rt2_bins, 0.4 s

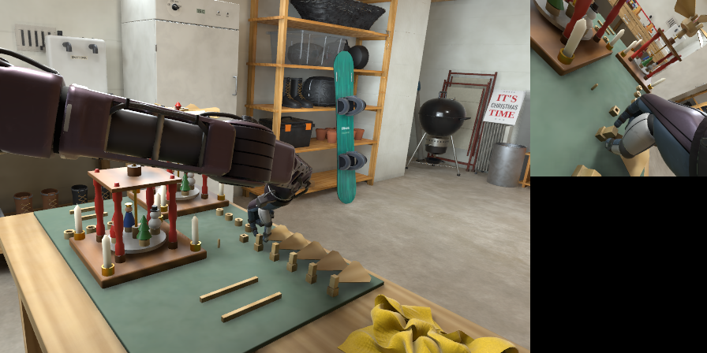R 596 -300 47, 9 -5 -99, 51 86 0, 11, tips 13 22 104, 13 56 105, 5 36 62, -8 33 56, -18 33 50. Base. Camera -209 -584 422, 91 32 -26, 34 -94 6

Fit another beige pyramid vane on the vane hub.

0 128 128 128 128 128 128 244 128 133 128 128 124 128 128 128 128 128 128 128 128 128 128 128 128 128
